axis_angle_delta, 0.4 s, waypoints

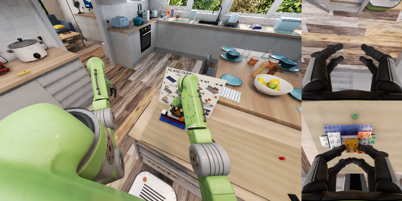R 514 58 126, 0 0 -100, 4 -100 0, 25, tips 18 -20 146, 18 21 146, -18 5 141, -18 -5 141. L 405 529 146, 0 0 -100, -100 -4 0, 43, tips 18 30 146, 18 -29 146, -18 -30 146, -18 30 147. Base. Camera 103 39 678, 59 31 -75, 46 -89 0

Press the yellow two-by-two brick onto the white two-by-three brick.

right position: -0.1 -0.1 -0.2; rotation: 0.91 0.41 -0.03 0.1; gripper: 1.0; thumb: 0.0 2.4 -1.1; index: 0.0 -3.6 -1.8; middle: 0.0 -1.9 -1.1; ring: 0.0 1.9 -1.1
left position: 0.0 0.0 0.0; gripper: 4.4; thumb: 0.0 0.0 0.0; index: 0.0 0.0 0.0; middle: 0.0 0.1 0.0; ring: 0.0 0.1 0.0
base: 0.0 0.0 0.0
